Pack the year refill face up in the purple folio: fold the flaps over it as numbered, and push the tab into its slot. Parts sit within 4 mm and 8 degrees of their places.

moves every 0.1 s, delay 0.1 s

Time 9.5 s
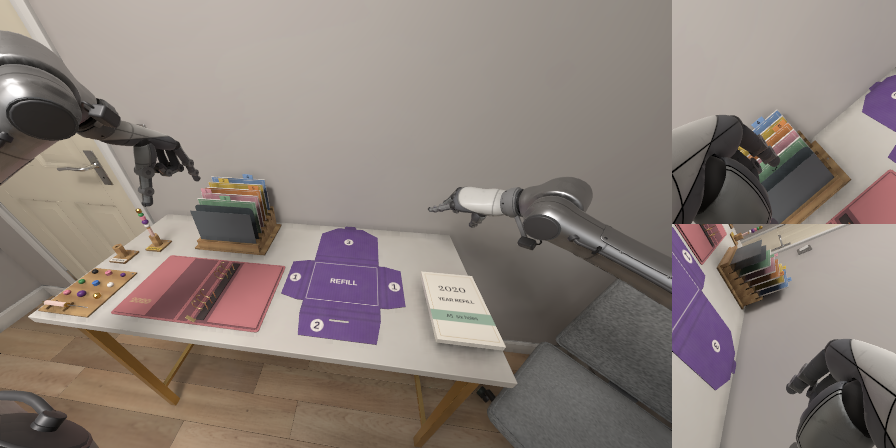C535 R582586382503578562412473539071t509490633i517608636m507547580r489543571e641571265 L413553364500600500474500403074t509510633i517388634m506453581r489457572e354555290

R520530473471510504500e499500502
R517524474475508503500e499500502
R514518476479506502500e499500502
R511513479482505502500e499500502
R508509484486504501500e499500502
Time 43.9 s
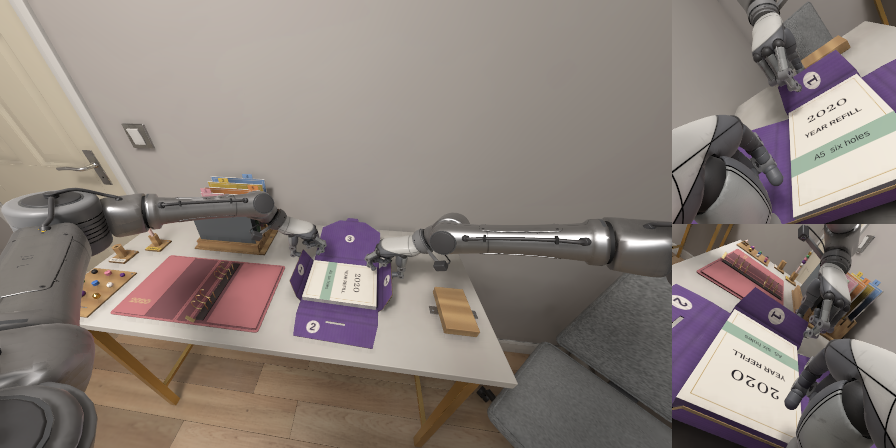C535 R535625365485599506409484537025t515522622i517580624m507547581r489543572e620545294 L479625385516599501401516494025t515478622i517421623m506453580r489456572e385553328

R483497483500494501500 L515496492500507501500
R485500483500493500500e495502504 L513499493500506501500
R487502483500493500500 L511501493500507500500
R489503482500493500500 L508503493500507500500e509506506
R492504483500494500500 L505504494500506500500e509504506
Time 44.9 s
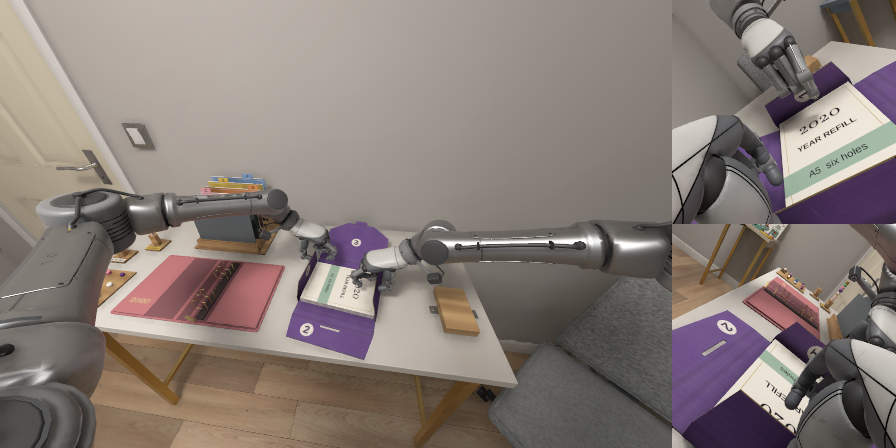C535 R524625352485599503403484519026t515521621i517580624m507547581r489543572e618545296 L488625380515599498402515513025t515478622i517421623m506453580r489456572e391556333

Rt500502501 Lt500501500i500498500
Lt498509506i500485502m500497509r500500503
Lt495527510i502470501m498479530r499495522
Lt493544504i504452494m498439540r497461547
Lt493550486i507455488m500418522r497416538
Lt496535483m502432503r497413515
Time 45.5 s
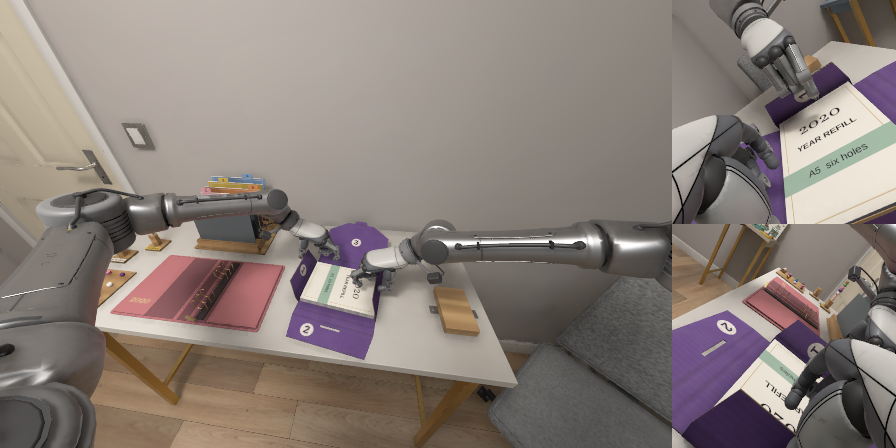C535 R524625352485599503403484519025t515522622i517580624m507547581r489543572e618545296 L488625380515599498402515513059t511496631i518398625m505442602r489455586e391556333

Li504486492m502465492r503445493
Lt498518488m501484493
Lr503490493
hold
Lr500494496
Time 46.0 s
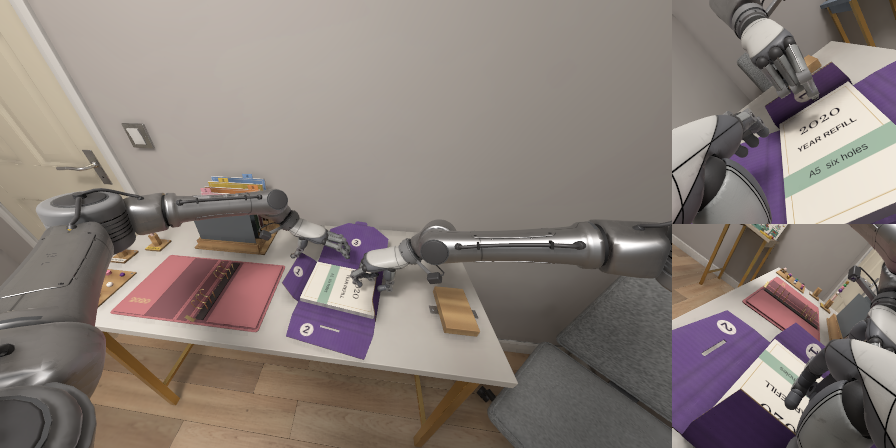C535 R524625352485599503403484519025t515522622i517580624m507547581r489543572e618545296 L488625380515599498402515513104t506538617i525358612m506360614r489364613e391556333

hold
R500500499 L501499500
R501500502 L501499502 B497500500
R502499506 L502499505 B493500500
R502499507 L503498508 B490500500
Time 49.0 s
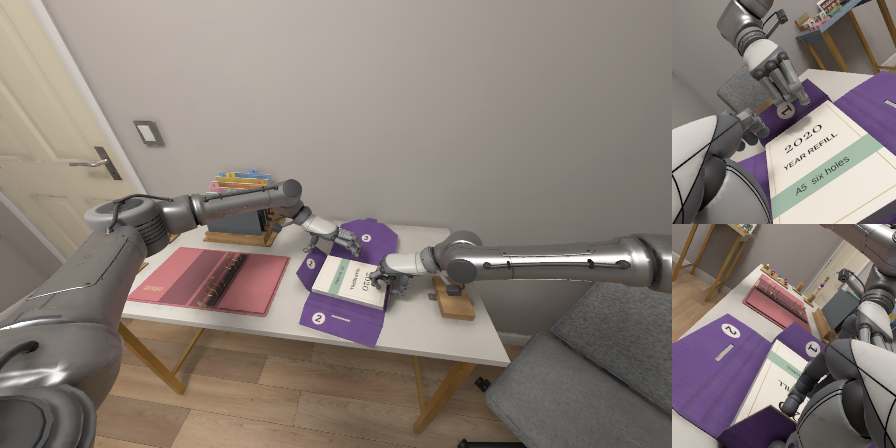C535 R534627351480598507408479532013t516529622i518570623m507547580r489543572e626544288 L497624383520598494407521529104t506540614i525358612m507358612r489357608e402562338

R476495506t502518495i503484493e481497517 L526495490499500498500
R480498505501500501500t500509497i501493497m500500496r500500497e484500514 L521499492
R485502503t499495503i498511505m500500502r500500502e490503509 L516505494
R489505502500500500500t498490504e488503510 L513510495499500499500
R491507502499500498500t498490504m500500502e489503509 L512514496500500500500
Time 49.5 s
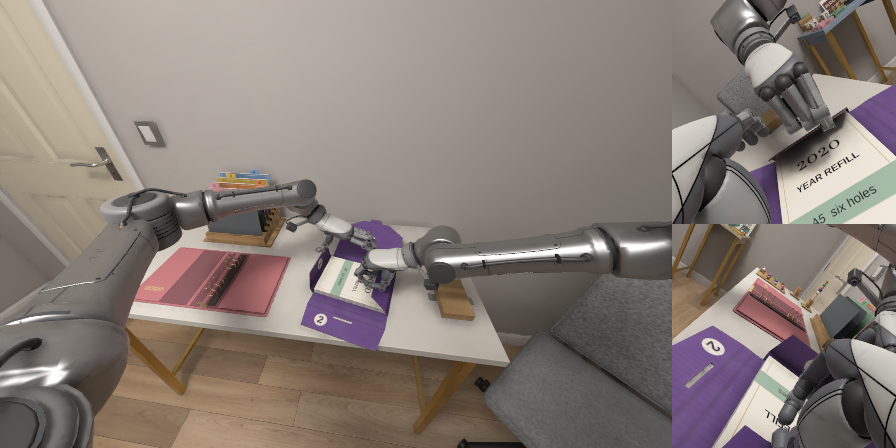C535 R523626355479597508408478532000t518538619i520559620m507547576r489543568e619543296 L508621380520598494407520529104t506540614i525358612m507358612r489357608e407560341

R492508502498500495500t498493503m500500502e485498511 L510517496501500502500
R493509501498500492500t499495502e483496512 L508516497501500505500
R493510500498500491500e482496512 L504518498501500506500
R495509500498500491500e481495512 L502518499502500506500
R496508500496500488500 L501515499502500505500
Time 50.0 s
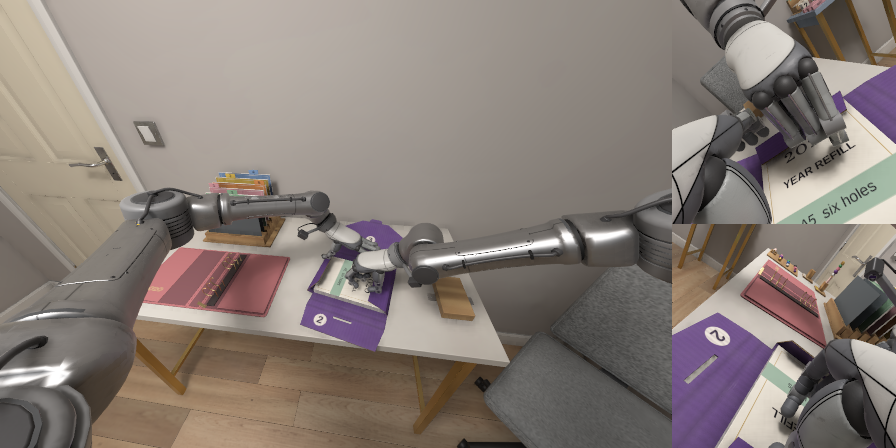C535 R519631356491600503406490533014t516528624i518569624m507547580r489543571e611541301 L512630378510599497405510529104t506539614i525358612m507358612r489357608e413560343

R498505499495500485500t500501500 L501509499502501504500
R499503498497500489500t501502500 L500505499
Rt501503499
hold
Rt501503499i500501500
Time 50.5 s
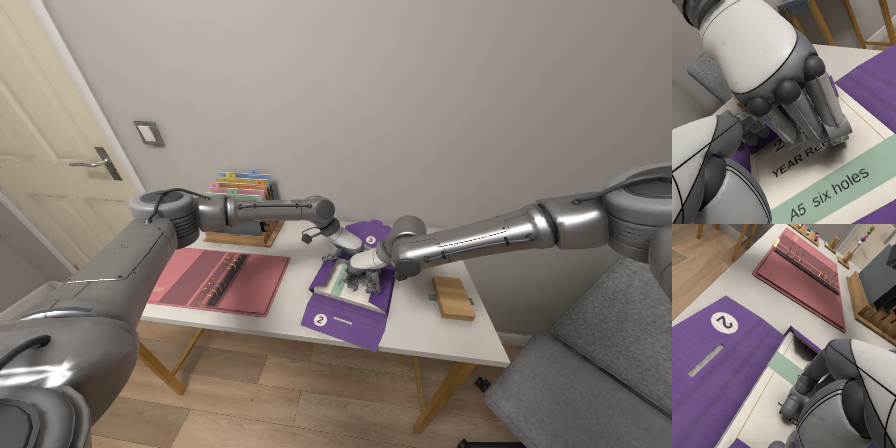C535 R519632356507600498406507533012t516530623i518569623m507547580r489543571e602536306 L512634378505600499405505530104t506539614i525358612m507358612r489357608e416561344

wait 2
R501502498i499501501
hold
R503502497
R504502497
R505502497
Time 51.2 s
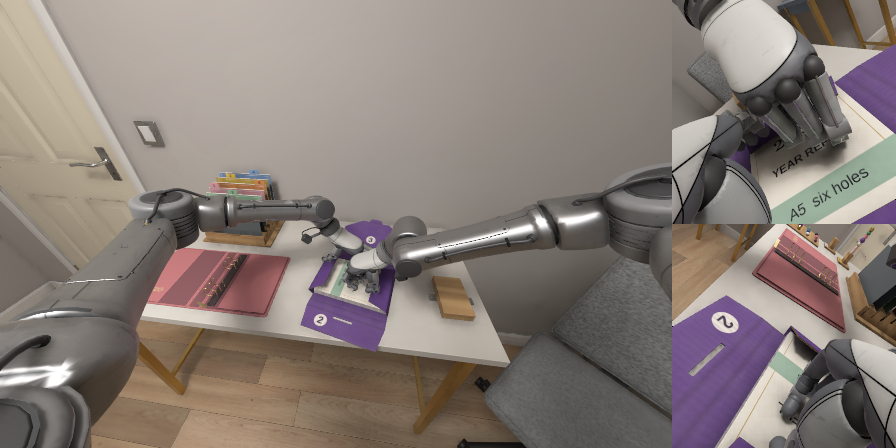C535 R519632356507600498406507533009t517533622i518570623m507547580r489543571e602536306 L512634378505600499405505530104t506539614i525358612m507358612r489357608e416561344

R505502497i500501502
Rt500498501
hold
Ri499500501
Rt499497501
hold
L500496499
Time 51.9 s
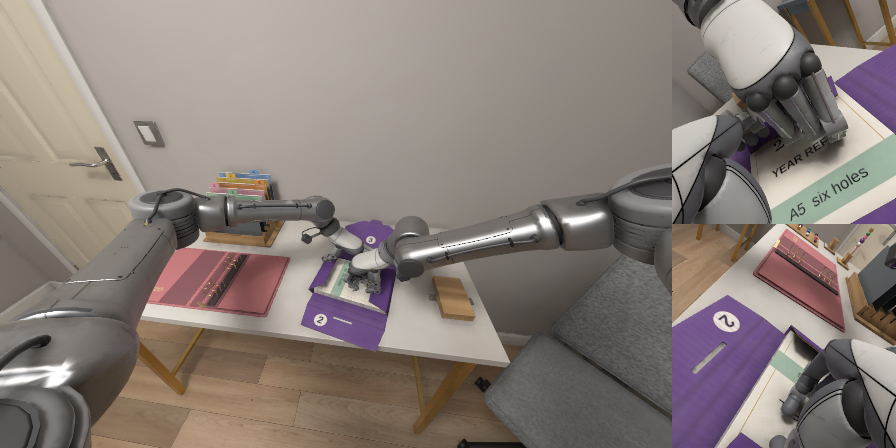C535 R520632355507600498406507533009t517533622i518570624m507547580r489543571e603536306 L512634378505600499405505530104t506539614i525358612m507358612r489357608e416561344

L499493499
Rt499497501i499499501 L499496499
L501501499
R503503498t499496501 L503502498t500499501
L504501498
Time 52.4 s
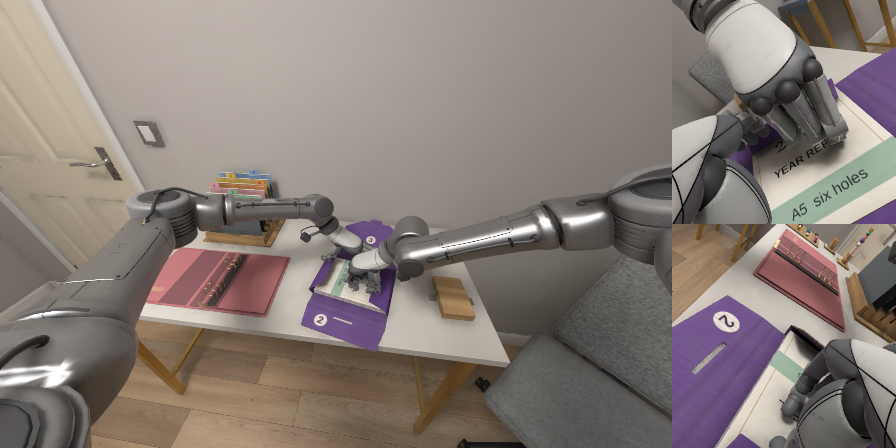C535 R520632355507600498406507533009t517533622i518570624m507547580r489543571e603536306 L511633378505600499405505530104t506539614i525358612m507358612r489357608e415561344

L504501498
Ri500499501 L504501498
hold
hold
hold
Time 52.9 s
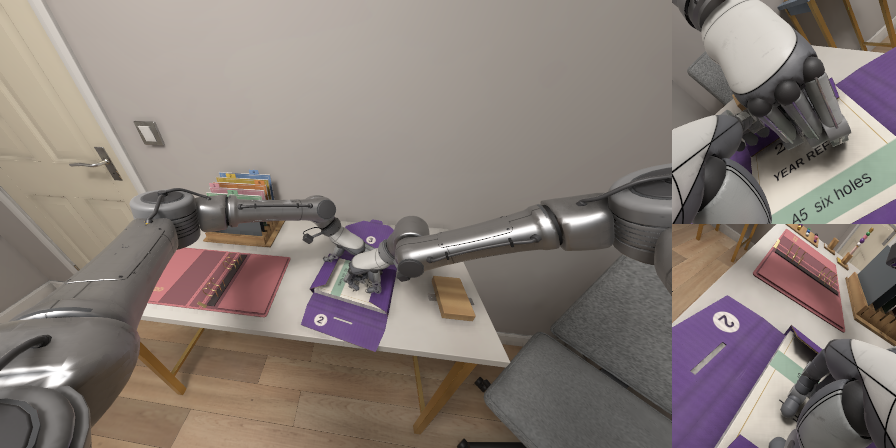C535 R520632355506600498406507533010t517532622i518570624m507547580r489543571e603536306 L513633378505600499405505530104t506539615i525358612m507358612r489357608e416561344

L504499498
L506498497
Ri499500500 L508498496t500499500
R503503498500500501500t500497500i500501500 L508498496
R505500497502500507500t500498500 L507499497
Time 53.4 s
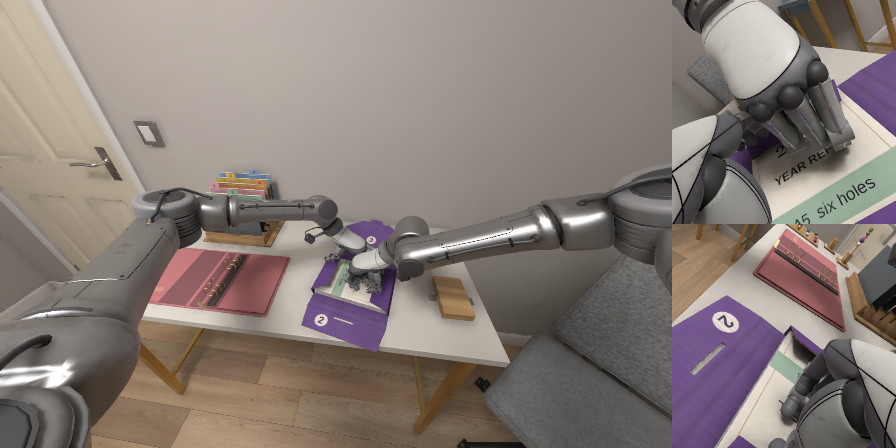C535 R520632355507600498406507533010t516531623i518569624m507547580r489543571e603536305 L515633377505600499405505530104t506540614i525358612m507358612r489357608e417561344

R507496497504500513500 L506500497
R506496497504500511500 L506501497
L505501497
Rt500501500 L503500497
R499499499 L503500497
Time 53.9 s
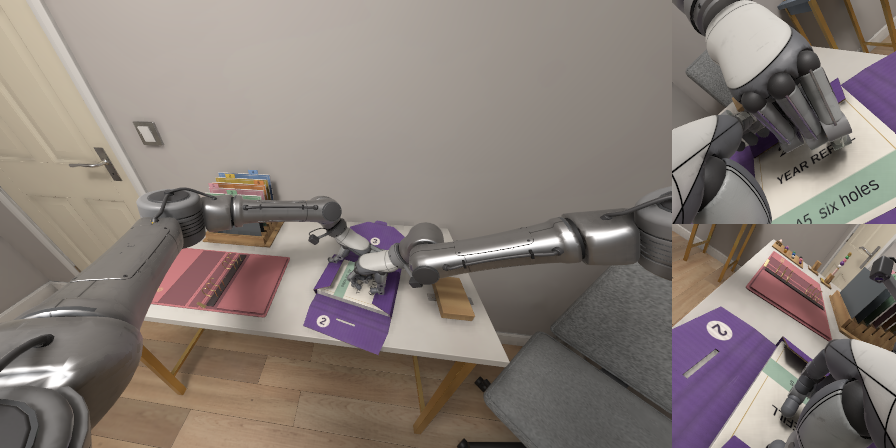C535 R521631355494600502406493533012t516530622i518570624m507547580r489543571e610540301 L517633376504600499405504530104t506539614i525358612m507358612r489357608e418561345

hold
Rt500501500
Rt500501500
Rt500501500 Lt500499501
Rt500501500
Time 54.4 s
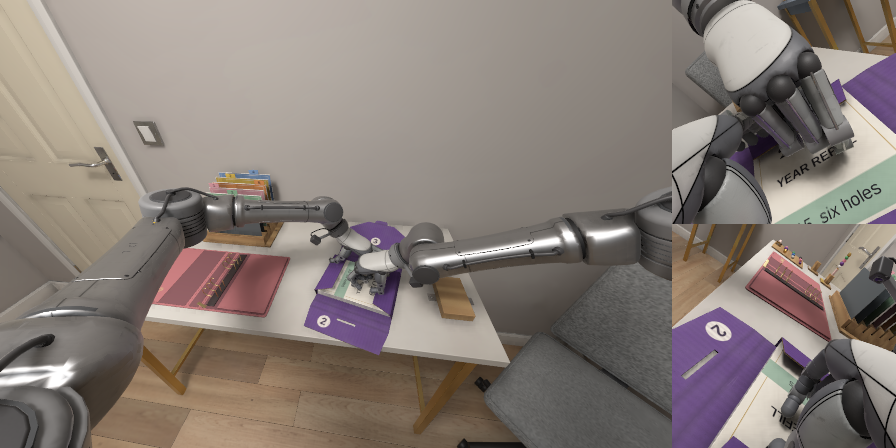C535 R521631355493600502406493533011t516531622i518570624m507547580r489543571e611540301 L518633375504600499405504530104t506540614i525358612m507358612r489357608e419561345

hold
R500500498t500501500
hold
R499500498
hold
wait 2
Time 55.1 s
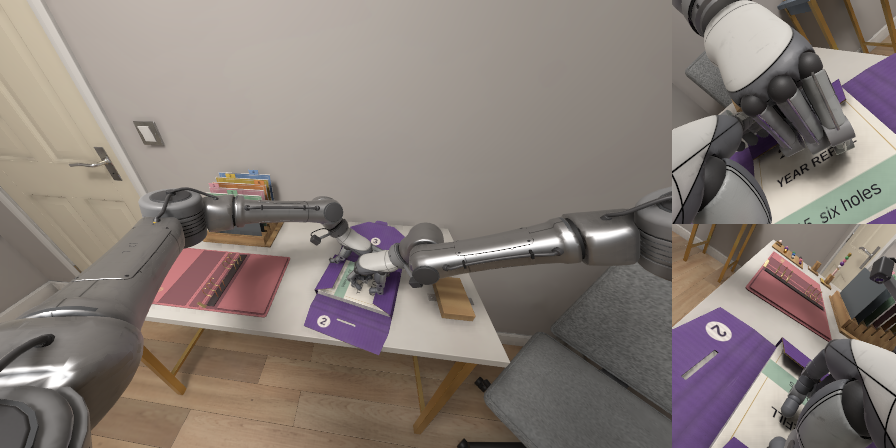C535 R521631355493600502406493533010t517532622i518570624m507547580r489543571e611540301 L518633375504600499405504530104t506540614i525358612m507358612r489357608e419561345

R500498498t499496500i499503500 L501502499500499502500
R500495497t499492500i499507500 L501504499501499504500
R500487494500501500500t498487500i499509500
R500481490500503500500t498484500i499510500 L500501498
R499483486500509500500t498489504i499511504 Lm500500501
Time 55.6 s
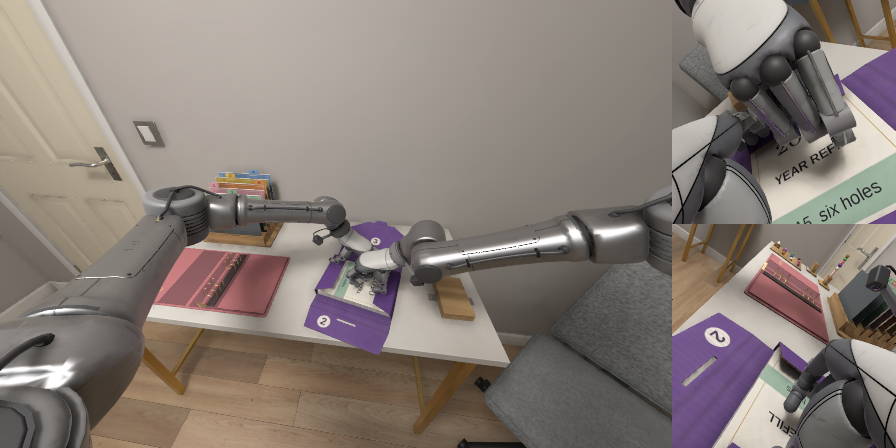C535 R521628354493600502406493534023t515522622i517578624m507547580r489543571e611538300 L518634376500600500405500530104t506540614i525358612m507357612r489357608e421560345

R498490484500515501500t497488508i499511507
R498496483501518501500t498491510i500511510
R499498484501519501500t498492507
R499498485501519502500t499499503
R498498485501519502500
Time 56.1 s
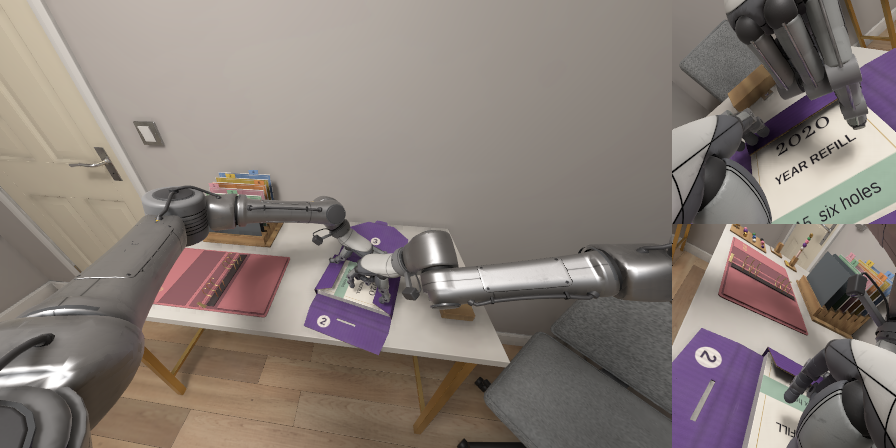C535 R520623346494600505420492559048t511506633i516594635m507547580r489543571e621550294 L518634376501600500405501530104t506540614i525358612m506357612r489357608e420560345

R497499484501520501500
R497500483502519501500
R497501482502519501500
R496502479502519501500e493527501 Lm500501501
R495502478503519501500e488526504
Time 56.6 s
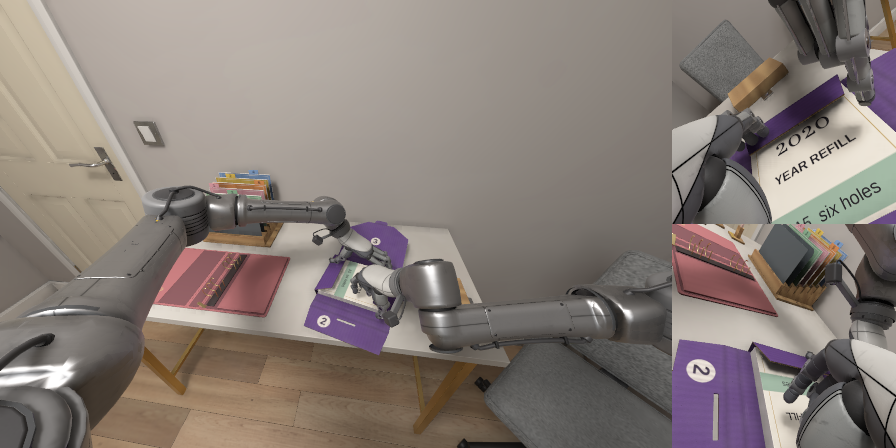C535 R519623338494599510447488584046t512508633i516594635m507547580r489543571e623568290 L518634376501600500405501530104t506540614i525358612m506357612r489357608e421560345

R495503478503519501500
R495505479503519501500
R495506480503519500500
R495509482503518500500
R495512485502518499500e471529507
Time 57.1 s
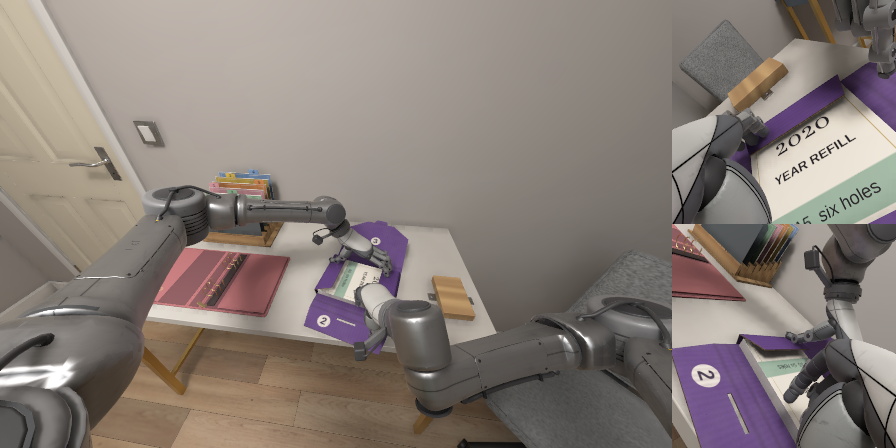C535 R517625328496598518479482596046t512508633i516594635m507547580r489543571e614583293 L518634376501600500405500530104t506540614i525358612m506357612r489357608e421560346

R495514488502519499500e469528507
R496515489503519499500e468528505
R496514490503516499500 Lm501501500
R495511491502513499500e475512506
R496509493501512499500e477470527
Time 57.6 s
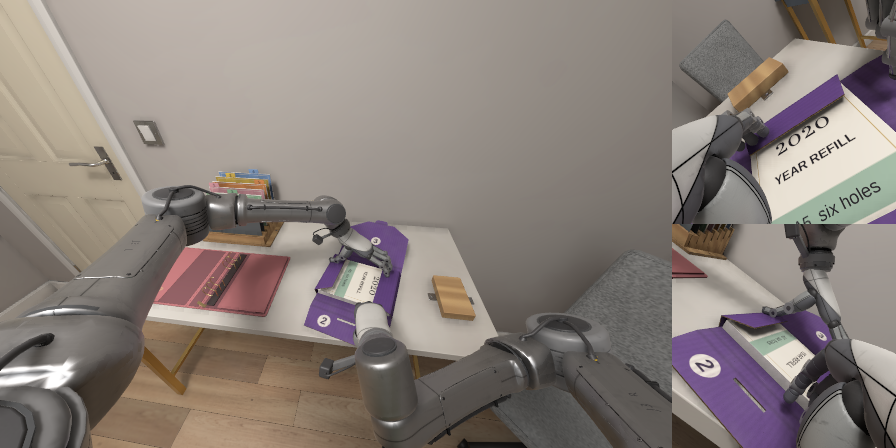C535 R515631323502597523511477597046t512508633i516594635m507547580r489543571e599599295 L518633376501600500405500530104t506540614i525358612m507357612r489357608e421560346

R499506496501508499500e485458529
Re494476514
R501500498499500499500
hold
R501500499
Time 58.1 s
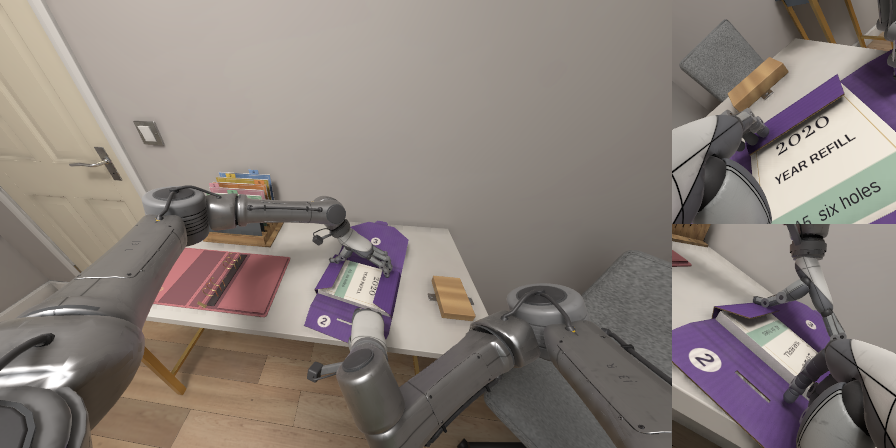C535 R514634321505597524520476595046t512508633i516594635m507547580r489543571e592589304 L518634376500600500405500530104t506540614i525358612m507357612r489357608e421560346

R500504500 Lm500501501
R500508499 L500501499500500500500
R500508499 Lt500498501
R501507499 L501502498500500501500m499502501
R501505499 L503502497
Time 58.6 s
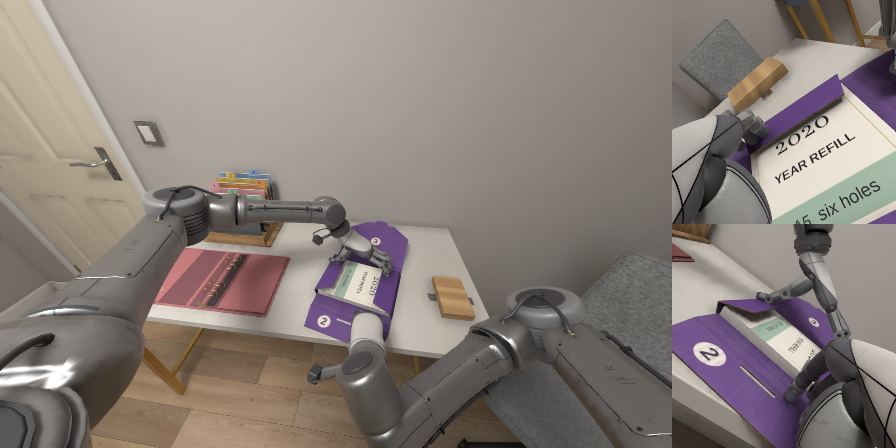C535 R514637322505597524520475595046t512508633i516594635m507547580r489543571e592590303 L518634376500600500405500530104t506539614i525358612m507357612r489357608e421560346

Ri500499500 L504502497
L505502497
L506502497
L506502497m501500501
Ri501498500 L505501497e507499502
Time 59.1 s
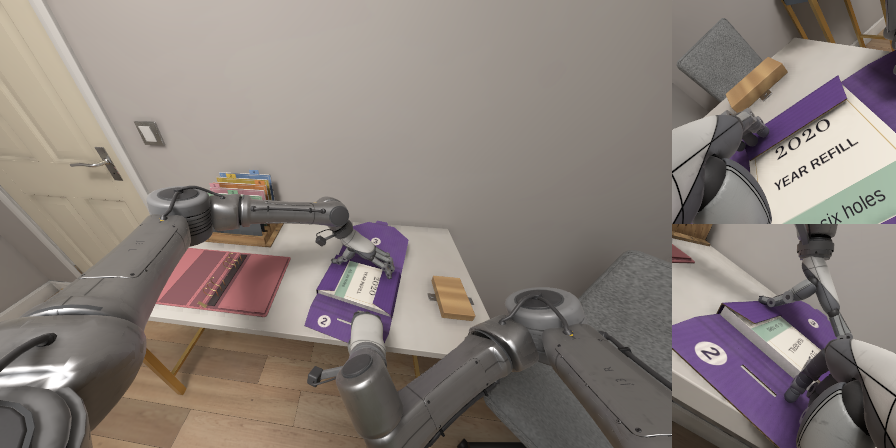C535 R514637322505597525520474595047t512508633i516595634m507547580r489543571e592591303 L520634375500600500405500530104t506540614i525358612m506358612r489357608e423560346

Ri501497500 L503501498
hold
hold
hold
L500502499500500499500
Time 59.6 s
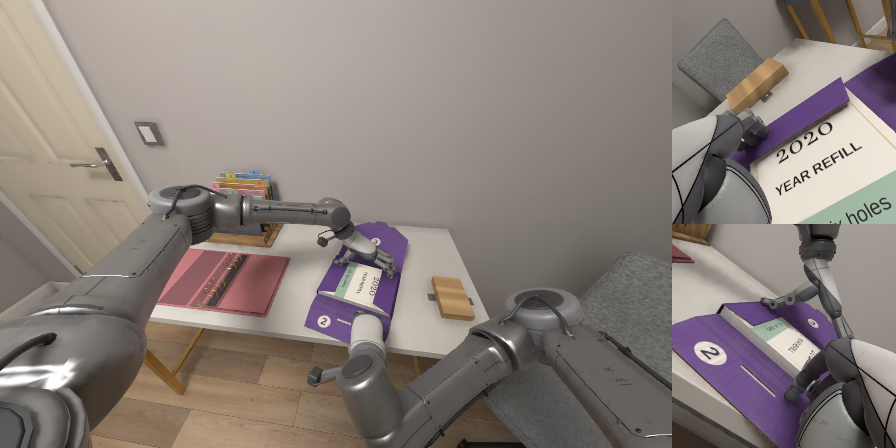C535 R514637322505597525520474595047t512508633i516595634m507547580r489543571e592591303 L521635375500600500405500530104t506539615i525358612m507358612r489357608e424560347

Ri500496501 L501503499499500498500t500499501m500500501
L501503499
L502504498
L503504498
L504504497
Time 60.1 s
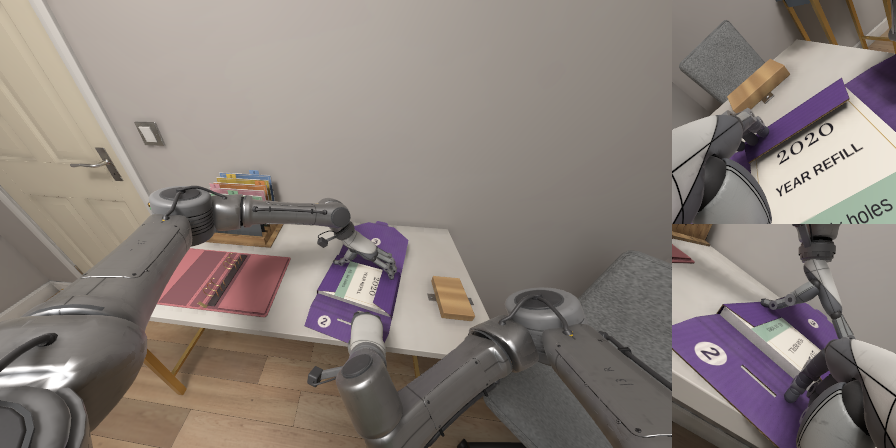C535 R514637322505597525520474595046t512508633i516595635m507547580r489543571e592591303 L522635375501600500404501530104t506540614i525358612m507357613r489357608e424560347

hold
Ri501495501 Lt500498502
hold
hold
L503504498m500501500
Ri502495500 L504504497
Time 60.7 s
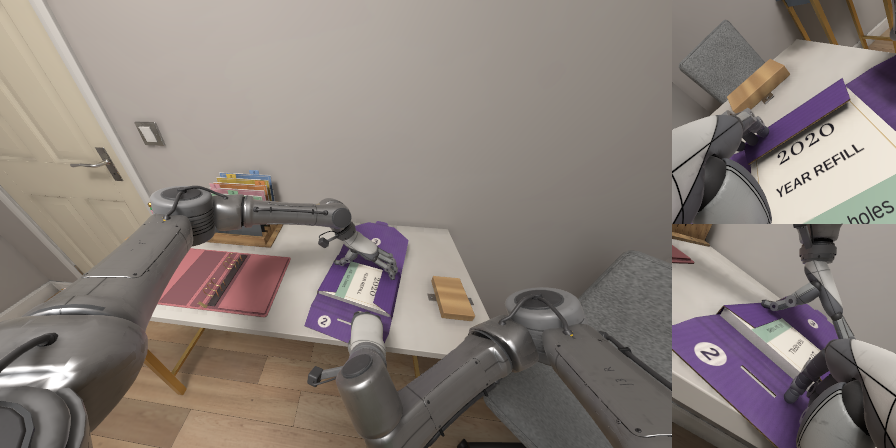C535 R514637322505597526520474595046t512508633i516594635m507547580r489543571e592591303 L522635375501600500404501530104t506540614i525358612m507357612r489357608e424560347

hold
L503503498
Ri501495500
hold
L500503498
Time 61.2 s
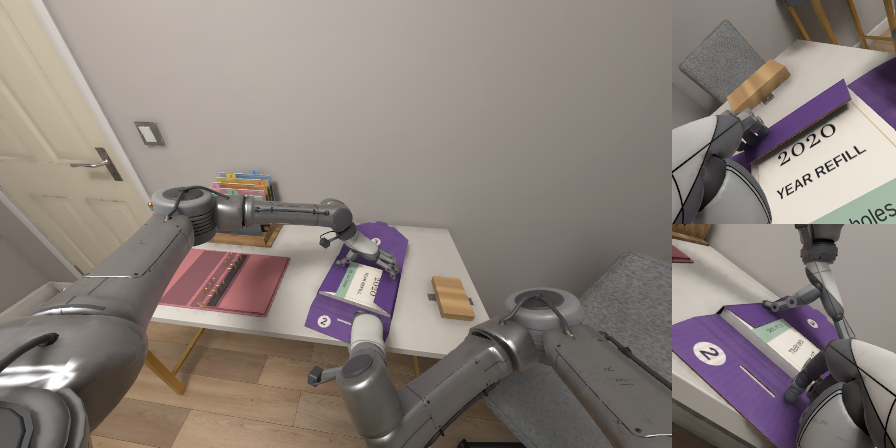C535 R514637322505597526520474594046t512508633i516594634m507547580r489543571e592591303 L523635374501600500404501529104t506540614i525358612m507357612r489357608e425560347

L498503499m500501501
L497503500
L496503500
Lt500498502
hold
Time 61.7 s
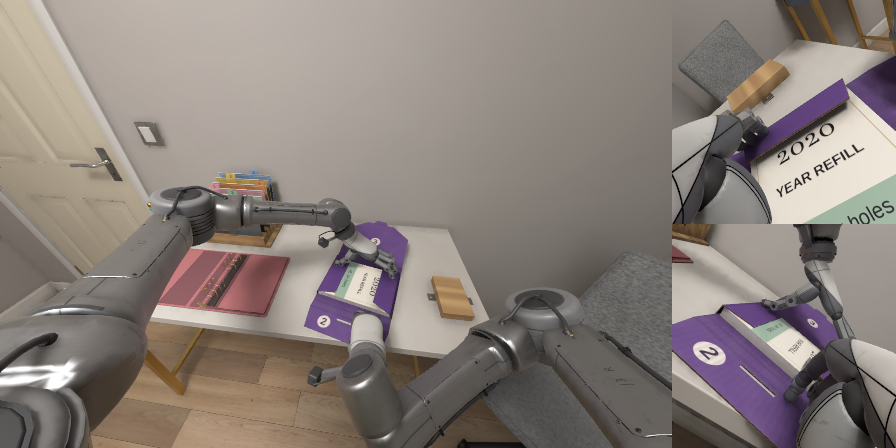C535 R514637322505597525520474595046t512508633i517594634m507547580r489543571e592591303 L522635375501600500404500530104t506540614i525357611m506356612r489357608e424560347

Ri500494500 Lm500502502
hold
Lm500503502
Ri500494501
hold
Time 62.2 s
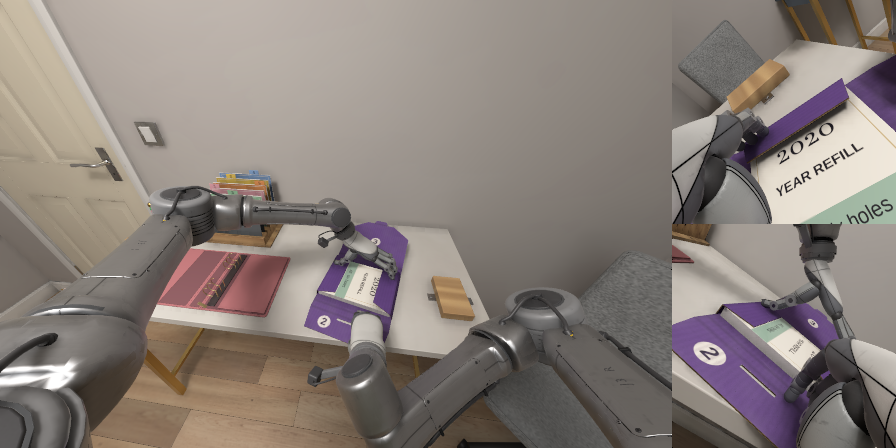C535 R514637322505597525520474595046t512508633i516594634m507547580r489543571e592591303 L522635374501600500405501530104t506540614i525357611m506356612r489357608e424560347

L498503500
R501503500498499500500 L496503500499499499500m500504502
R501503500498497500500 L493503500499497499500
R500502500498496500500i501494500 L490503501499496499500
R499502500498495500500 L488503501499494499500
R499502501498494500500 L486503501500493499500
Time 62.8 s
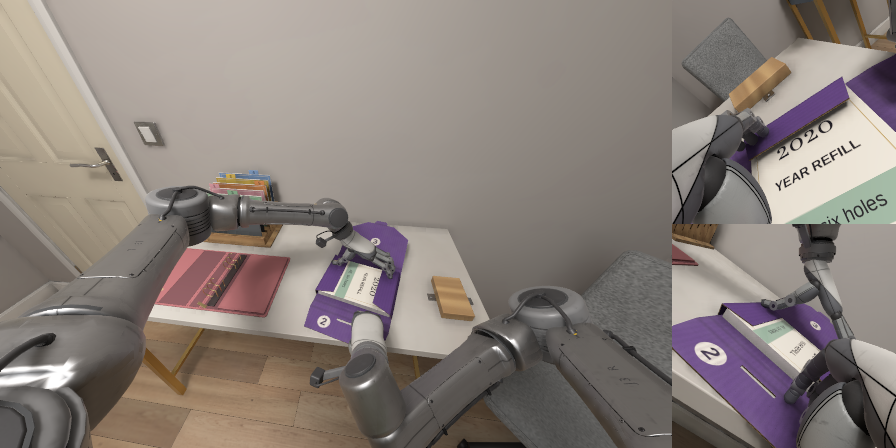C535 R514637322504597526517474595046t512508633i516593635m507547580r489543571e593590303 L520635375501600500404501528104t506539614i525358612m507357612r489357608e421560346

R498503501498493500500 L485503500500493499500t500498502
R498503501499493500500 L486502500499493499500
R498503501499494500500i502497501 L486502501499493499500e489496497
R499503502498494500500e508489501 L487502502500494499500e489496497
R499503502498494500500i502498501 L487501502500494500500
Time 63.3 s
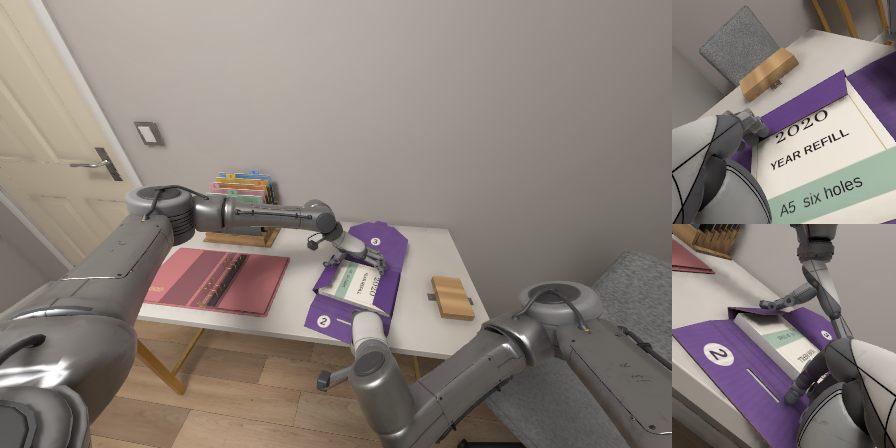C535 R513637323502597526506474596045t512508633i515591634m507547580r489543571e596586303 L513635376502600500401502516104t506538616i525358612m507358613r489357608e414558344

R499503502498494500500i502499501 L489500501500495500500t500499500m500498499
R499503501498495500500 L491501500500496500500
Ri503500500
R499503500 L499500500500499500500t500501499m500499499
Ri502500500 L500499500
